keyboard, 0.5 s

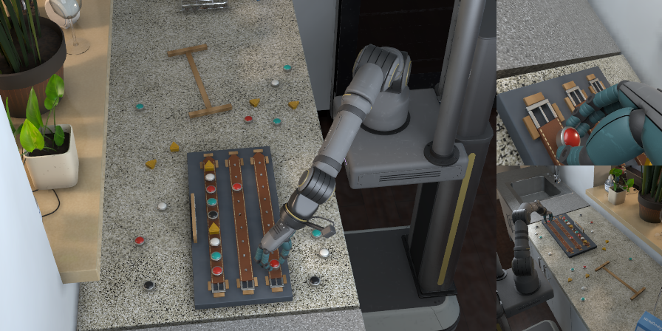R 19 1434 1079, 0 100 0, -91 0 -42, 18, tips 13 24 104, 20 55 105, 6 55 105. Base. Camera 1481, -2 72 69, 100 3 0

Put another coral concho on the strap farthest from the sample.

> f8 w1 x15
